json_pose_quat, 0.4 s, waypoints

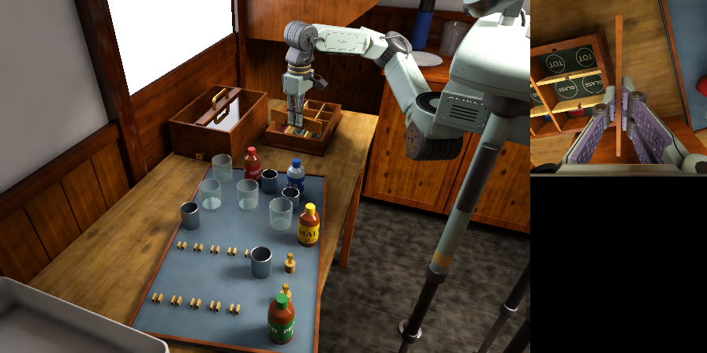R 607 51 127, 0 0 -100, -1 100 0, 5. Base. Camera 120 952 665, 45 -67 -59, -83 -55 -1
{"arm": {"position": [0.607, 0.051, 0.127], "rotation": [0.000, 0.003, -1.000, -0.002], "gripper": 0.005}, "base": [0.000, 0.000, 0.000]}

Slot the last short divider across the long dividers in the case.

{"arm": {"position": [0.635, -0.040, 0.091], "rotation": [-0.002, 0.106, -0.994, 0.000], "gripper": 0.000}}
